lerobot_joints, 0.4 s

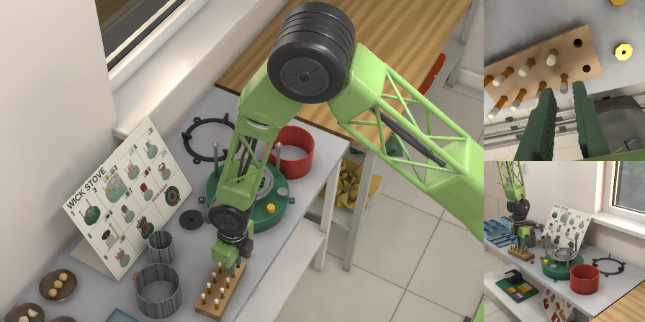R joints -15 47 122 1 11 14, 708 179 58, 0 0 -100, 1 -100 0, 20. Torso joints 609. Base. Camera 247 925 1445, 33 -57 -75, -86 -51 0
{"j1.pos": -15.4, "j2.pos": 47.4, "j3.pos": 121.6, "j4.pos": 0.9, "j5.pos": 11.0, "j6.pos": 13.9, "grip.pos": 19, "t1.pos": 609.3, "forward.pos": 0.0, "left.pos": 0.0, "turn_left.pos": 0.0}

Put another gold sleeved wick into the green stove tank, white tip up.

{"j1.pos": -15.4, "j2.pos": 48.6, "j3.pos": 121.5, "j4.pos": 1.0, "j5.pos": 9.9, "j6.pos": 13.8, "grip.pos": 19, "t1.pos": 609.4, "forward.pos": 0.0, "left.pos": 0.2, "turn_left.pos": 0.0}
